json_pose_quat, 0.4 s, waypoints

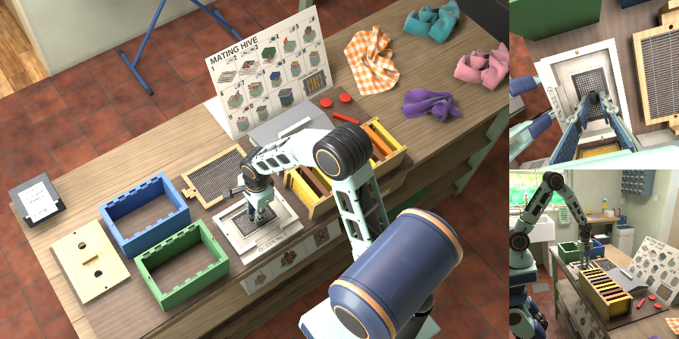R 444 63 919, 0 0 -100, 100 1 0, 24. Base. Camera -152 502 2403, 42 -30 -86, -56 -83 2
{"arm": {"position": [0.444, 0.063, 0.919], "rotation": [0.000, -0.703, -0.711, -0.001], "gripper": 0.024}, "base": [0.000, 0.000, 0.000]}

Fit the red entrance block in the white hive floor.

{"arm": {"position": [0.454, 0.030, 0.985], "rotation": [0.001, -0.760, -0.650, -0.001], "gripper": 0.031}}
